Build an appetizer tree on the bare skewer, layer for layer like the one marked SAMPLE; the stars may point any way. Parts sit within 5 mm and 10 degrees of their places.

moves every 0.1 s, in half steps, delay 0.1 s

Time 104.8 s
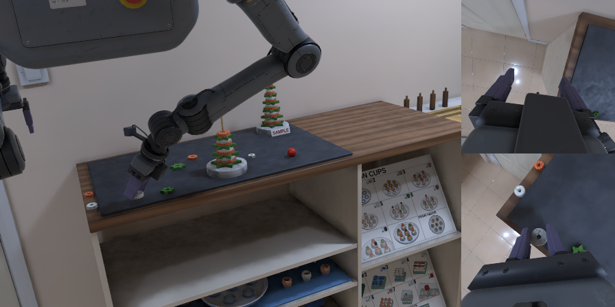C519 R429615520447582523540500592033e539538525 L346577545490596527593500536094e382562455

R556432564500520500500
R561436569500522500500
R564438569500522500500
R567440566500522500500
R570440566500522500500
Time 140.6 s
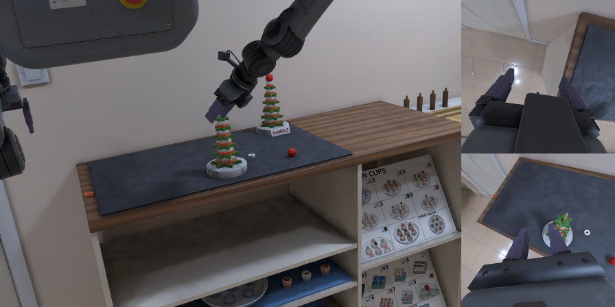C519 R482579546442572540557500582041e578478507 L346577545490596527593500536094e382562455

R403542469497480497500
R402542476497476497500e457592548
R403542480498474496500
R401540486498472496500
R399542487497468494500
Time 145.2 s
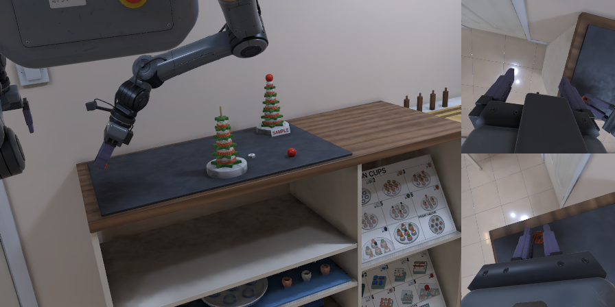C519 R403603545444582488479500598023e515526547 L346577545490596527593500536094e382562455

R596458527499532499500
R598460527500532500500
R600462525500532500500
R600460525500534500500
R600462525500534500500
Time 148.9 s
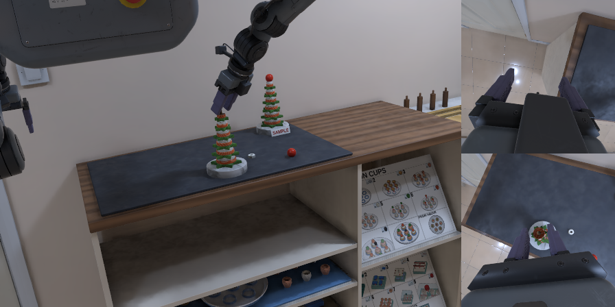C519 R490576562455582536562500578037e578478508 L346577545490596527593500536094e382562455

R545498502
R550534520
R551562537500498500500
R544574547500496500500
R534582551
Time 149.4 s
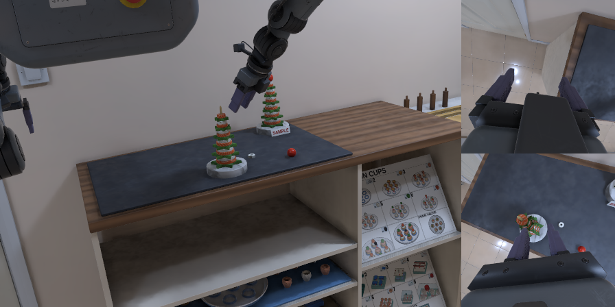C519 R503580564455582536562500579037e579474503 L346577545490596527593500536094e382562455

R526582557500498500500
R517584560500496500500
R507582559
R496584551500498500500
R488582541500498500500
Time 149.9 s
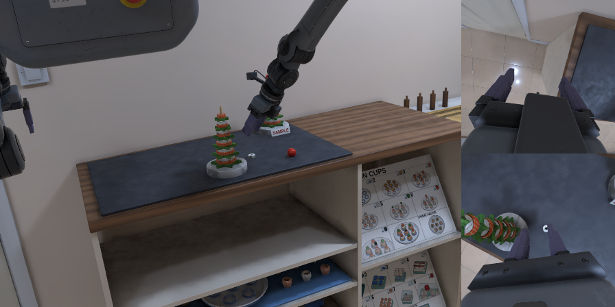C519 R509603580453582534559500581037e574491516 L346577545489596527593500536094e382562455

R489566523501498499500
R493546507
R499524501
hold
hold
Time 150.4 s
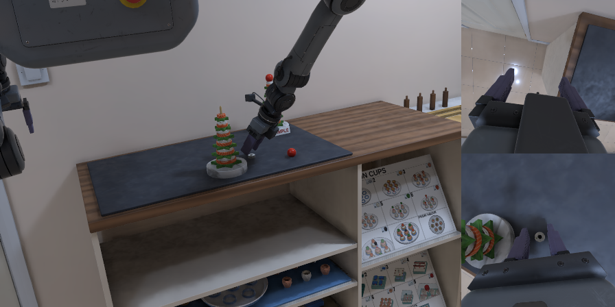C519 R507618586453582533558500582037e567503522 L346577545489596527593500536094e382562455

hold
R499510499
R499518499
R499516499
R501510501
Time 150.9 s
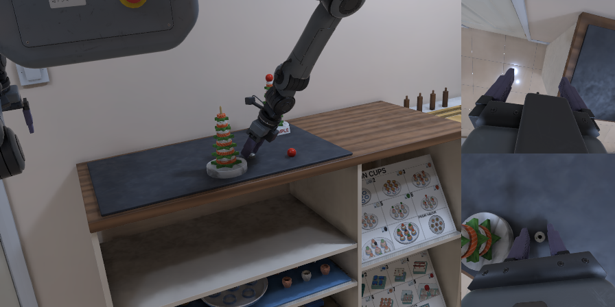C519 R506621586453582533558500582037e566505522 L346577545490596527593500536094e382562455

R500506503
hold
R500500500
R500500500500500500480
hold
R500500500
hold
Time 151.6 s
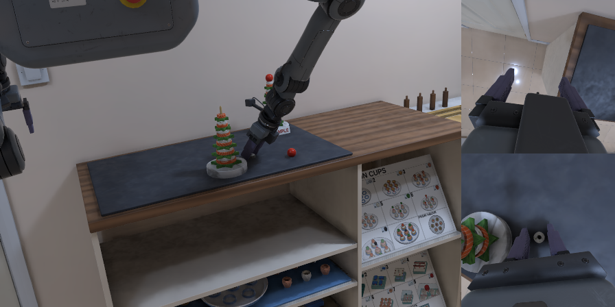C519 R506622586453582533558500582037e566506523 L346577545490596527593500536094e382562455

hold
hold
hold
hold
R500474500500502500500
R499448499500504500500
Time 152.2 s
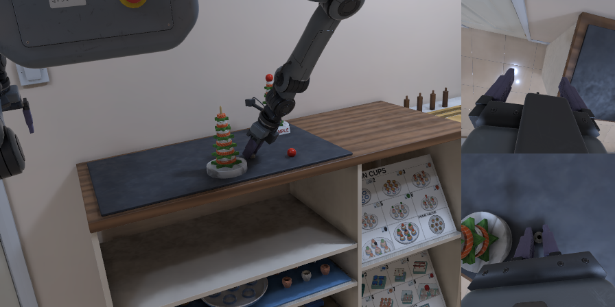C519 R506621586453582533558500582021e566506523 L346577545490596527593500536094e382562455

R494422492500508500500
R488406483500514500500
R484402479500516500500
R479402475499516501500
R475402471499518501500
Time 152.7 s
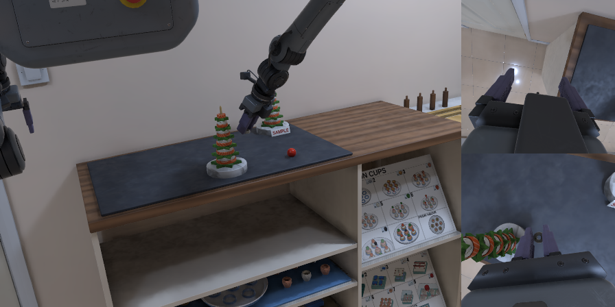C519 R504597582458582539567500574021e573492517 L346577545490596527593500536094e382562455

R472408465500518500500
R466412460500516500500
R462418456500514500500
R458438452500512500500
R456460450499510501500
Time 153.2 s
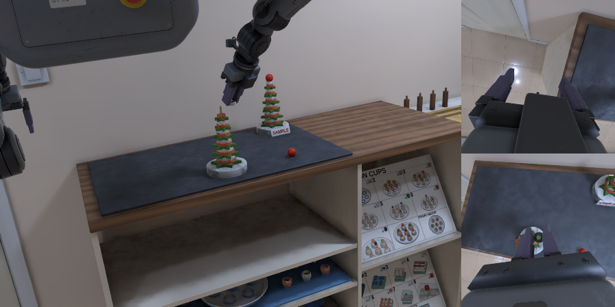C519 R495573571464582545578499563021e578478509 L346577545490596527593500536094e382562455

R464484463499506501500
R477500478
R488504489
hold
hold
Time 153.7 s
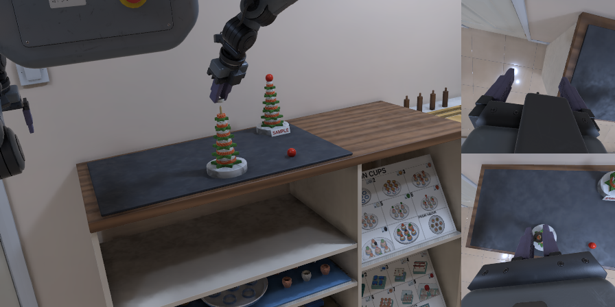C519 R488570564465582546580500560021e577479509 L346577545490596527593500536094e382562455

hold
R499506501
R499512501
R500518500500502500500
R500524500
R499524501
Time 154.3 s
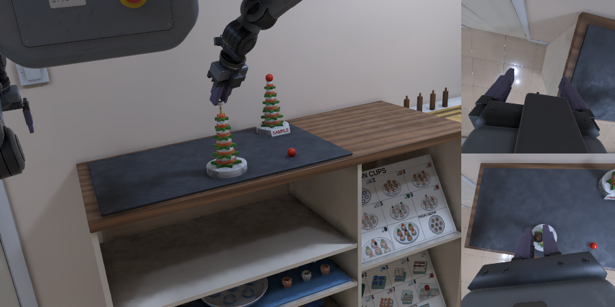C519 R488572564466582546581500559021e577480510 L346577545490596527593500536094e382562455

R500524500
R503520500
R500514500500500500514
hold
hold
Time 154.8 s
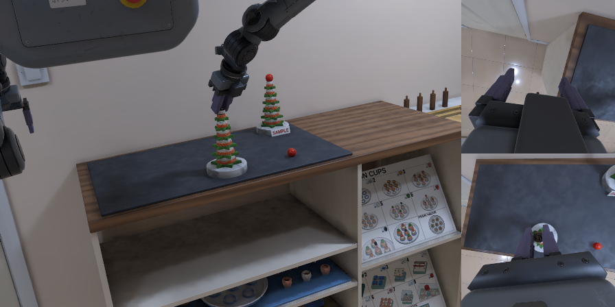C519 R488578564466582546581500559021e576483512 L346577545490596527593500536094e382562455

hold
hold
hold
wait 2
R507482490
R516464480
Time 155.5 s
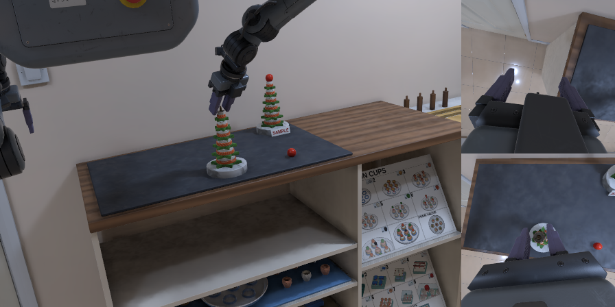C519 R488578564466582546581500559035e576483512 L346577545490596527593500536094e382562455

R529462478e517458461
R541472483500502500510
R561494497500506500500
R582518509500508500500
R590534522500508500500
